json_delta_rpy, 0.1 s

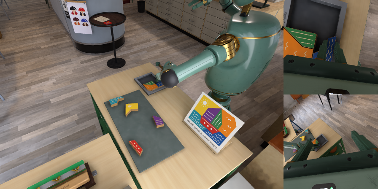R 417 -129 479, 65 57 -50, 61 -79 -12, 110. L 426 234 36, 49 -19 -85, -37 -93 0, 20. Base. Camera -84 1096 849, 44 -56 -70, -79 -61 -1

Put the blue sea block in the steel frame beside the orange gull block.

{"left": {"grip": 0.32}}
